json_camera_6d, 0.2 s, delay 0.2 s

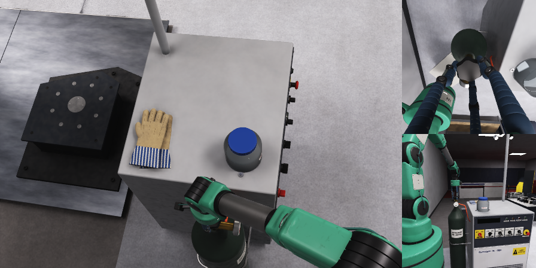R 38 289 1580, 11 41 91, -62 -69 38, 55. Camera 2698, -11 -41 -91
{"arm": {"position": [0.038, 0.289, 1.580], "rotation": [-0.778, 0.604, -0.176, -0.619, -0.686, 0.383], "gripper": 0.055}}

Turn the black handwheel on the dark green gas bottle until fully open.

{"arm": {"position": [0.037, 0.288, 1.580], "rotation": [-0.111, 0.911, -0.396, -0.988, -0.057, 0.146], "gripper": 0.040}}
